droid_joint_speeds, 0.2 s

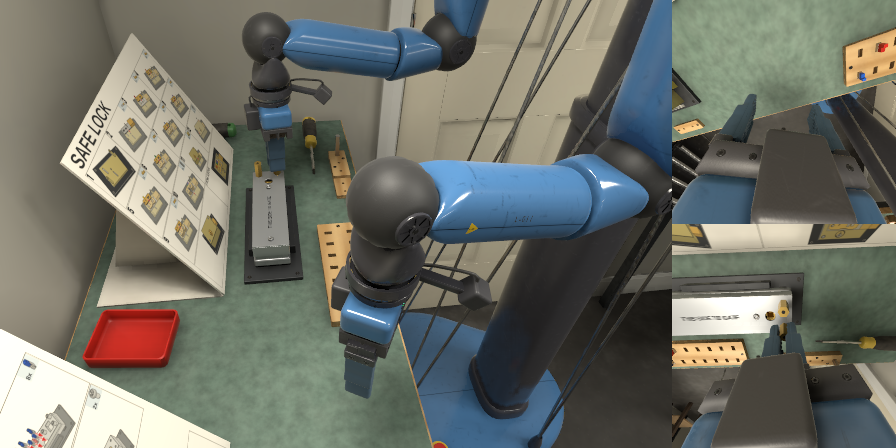R joints -11 -1 104 0 -103 2, 425 -148 91, 0 0 -100, 15 -99 0, 11. L joints 16 -15 121 0 -107 -45, 330 286 114, 0 0 -100, -49 -87 0, 75. Torso joints 828. Base. Camera 419 570 575, -11 -74 -67, -99 13 2

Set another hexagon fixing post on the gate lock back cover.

[-0.02, 0.00, 0.01, -0.01, 0.00, 1.96, 1.00, 0.01, 0.00, 0.00, 0.00, 0.00, -0.01, 0.20, 0.000, 0.000, 0.000, 0.00]
